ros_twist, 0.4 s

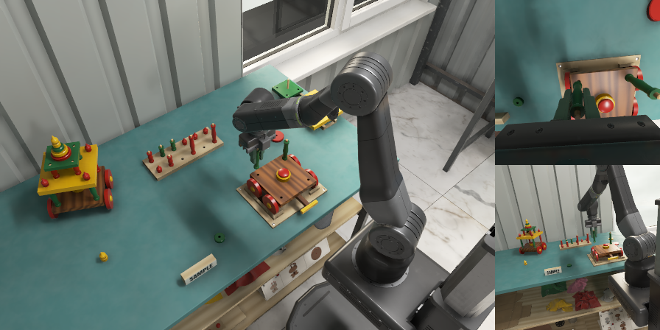R 528 71 161, 0 0 -100, -6 -100 0, 18. Base. Camera -104 663 1131, 49 -43 -76, -66 -75 0

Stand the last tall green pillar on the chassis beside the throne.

twist: {linear: {x: -0.011, y: -0.005, z: 0.003}, angular: {x: 0.00, y: 0.00, z: 0.00}}
gripper: {position: 0.010}
cmd_vel: {linear: {x: 0.000, y: 0.000}, angular: {z: 0.000}}
